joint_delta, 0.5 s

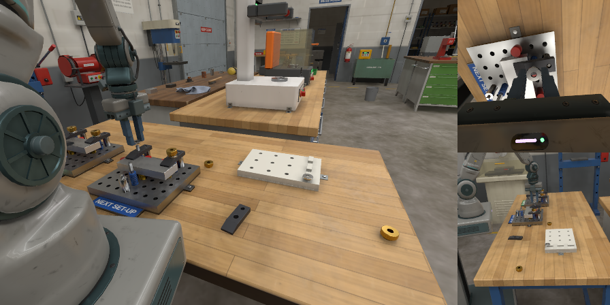R joints -11 25 5 120 -4 34 -51, 472 110 108, 1 0 -100, 94 -34 1, 25. Torso joints 542. Base. Camera -71 -238 342, 89 13 -44, 13 -99 -3

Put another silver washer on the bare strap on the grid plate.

R497512495503500485500476 B500500500
